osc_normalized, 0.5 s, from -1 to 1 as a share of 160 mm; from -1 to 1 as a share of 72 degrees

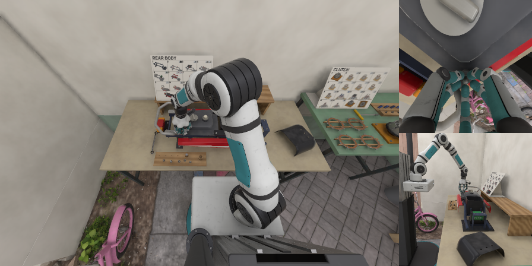R 491 299 193, -3 6 -100, -99 15 4, 19, tips 0 -18 146, 18 -5 146, 10 15 146, -11 14 146, -17 -5 147. Base. Head 0 57. Camera 12 189 906, 54 0 -84, 0 -100 0

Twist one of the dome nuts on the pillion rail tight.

[0.000, 0.000, 0.000, -0.002, -0.003, 0.028, 0.82, 0.000, 0.021, 0.000, -0.022, 0.006, 0.002, -0.013, -0.020, 0.000, 0.019, -0.020, 0.000, 0.031, 0.005, 0.000, 0.000, 0.000, 0.000, 0.000, 0.000]
